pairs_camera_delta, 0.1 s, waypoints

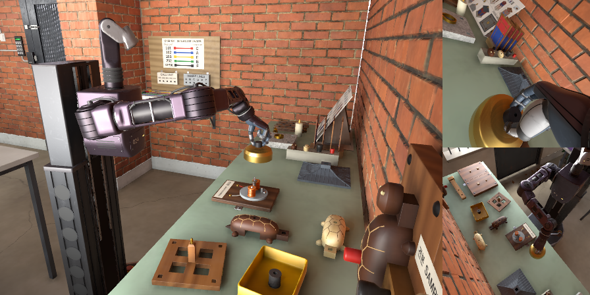R 141 -18 1151, 0 94 33, 99 -4 13, 22, tips 13 22 104, 20 57 105, 6 58 105, -8 35 48, -18 34 43. Base. Camera 506, 1 -94 -33

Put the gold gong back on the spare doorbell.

position x=-19 y=+26 z=-111 rotation rx=+0.3 ry=-20.6 rz=-6.9 grip=-15 thumb thumb_x=+1 thumb_y=+16 thumb_z=-5 index index_x=-1 index_y=-7 index_z=-2 middle middle_x=-1 middle_y=-9 middle_z=-3 ring ring_x=+0 ring_y=+1 ring_z=-1 little little_x=+0 little_y=+0 little_z=+0 | base forward=+0 left=+0 turn_left=+0.0
